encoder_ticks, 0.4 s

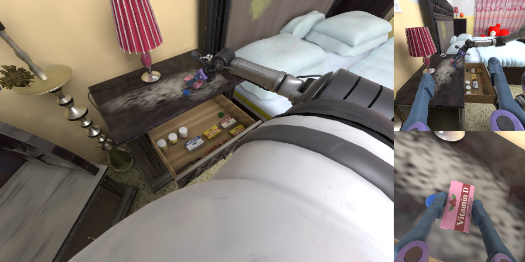R joints 4 61 -6 98 -123 48 4, 546 -495 202, 70 7 -71, 11 -99 1, 45. L joints 50 20 -22 82 113 -80 137, 546 70 458, -9 -99 -7, -97 8 23, 100. Torso joints 74. Camera 91 -52 649, 41 -42 -81, -72 -70 0
2092,2738,1985,3162,651,2596,2098,45,2611,2273,1801,2979,3339,1143,3610,100,74

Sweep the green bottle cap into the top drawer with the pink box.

2310,2625,1841,3056,652,2648,1986,44,2611,2273,1801,2979,3339,1142,3610,100,74
